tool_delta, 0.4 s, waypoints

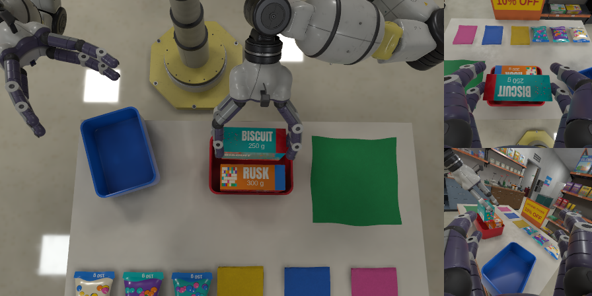R -365 754 273, 74 7 -66, -62 -30 -73, 202, tips 29 -117 235, 29 116 235, -29 116 235, -29 -116 235. L 84 853 164, -2 69 -72, -100 -1 2, 161, tips 29 93 234, 29 -93 234, -29 -97 234, -29 98 234. Camera 1129, 0 98 18, 100 0 0

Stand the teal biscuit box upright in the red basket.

R500500500 L491495503502498500500t500500500i500500500m500542501r500457501
